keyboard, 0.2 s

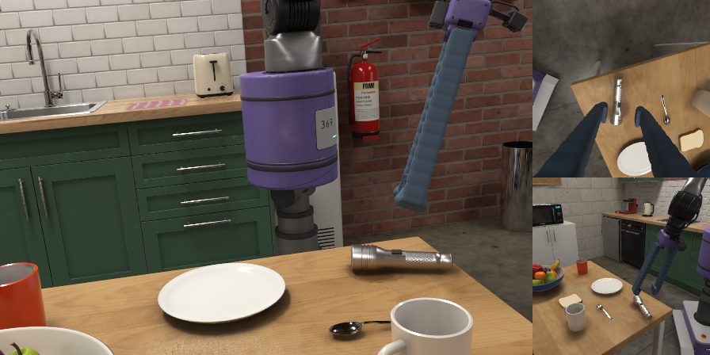R 219 252 824, -32 94 -10, -20 -17 -96, 70. Camera 388, -2 25 97, 100 8 0

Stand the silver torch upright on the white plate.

> d8 f16 s7 i5 q1 j5
